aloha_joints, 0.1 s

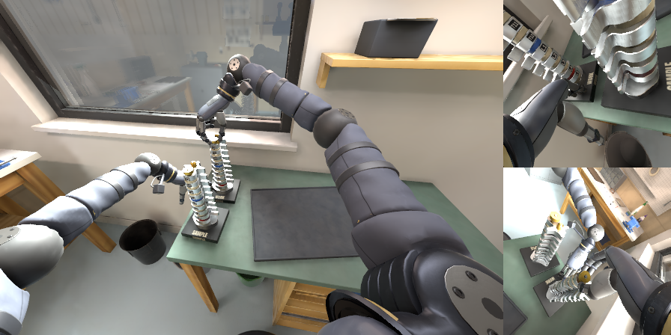R joints 98 33 -76 60 117 -87 -52, 622 -168 273, 0 0 -100, 12 99 0, 22, tips 15 29 124, 24 65 125, 6 65 125, -10 40 66, -21 39 59. L joints 82 3 -97 41 -54 60 112, 628 -61 34, 0 -3 -100, 6 100 -3, 96, tips 15 12 123, 21 -104 125, 4 -107 125, -12 -107 122, -28 -104 102. Torso joints 648. Base. Head -29 39. Camera 125 -39 551, 68 -37 -63, -48 -88 0
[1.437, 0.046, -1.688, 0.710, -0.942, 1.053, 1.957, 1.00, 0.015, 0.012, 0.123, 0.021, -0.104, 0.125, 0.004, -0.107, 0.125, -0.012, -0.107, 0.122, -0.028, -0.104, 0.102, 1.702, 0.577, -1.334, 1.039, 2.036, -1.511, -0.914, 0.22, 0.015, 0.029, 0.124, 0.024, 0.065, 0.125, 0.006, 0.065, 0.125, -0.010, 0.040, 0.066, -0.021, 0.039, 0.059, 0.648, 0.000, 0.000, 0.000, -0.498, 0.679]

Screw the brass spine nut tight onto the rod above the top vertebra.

[1.432, 0.026, -1.699, 0.679, -0.949, 1.066, 1.954, 1.00, 0.015, 0.012, 0.124, 0.021, -0.106, 0.125, 0.003, -0.107, 0.126, -0.012, -0.107, 0.122, -0.028, -0.105, 0.102, 1.741, 0.695, -1.415, 1.290, 1.894, -1.277, -0.445, 0.05, 0.017, 0.046, 0.119, 0.023, 0.059, 0.123, 0.006, 0.058, 0.122, -0.010, 0.040, 0.063, -0.021, 0.039, 0.057, 0.648, 0.000, 0.000, 0.000, -0.497, 0.679]
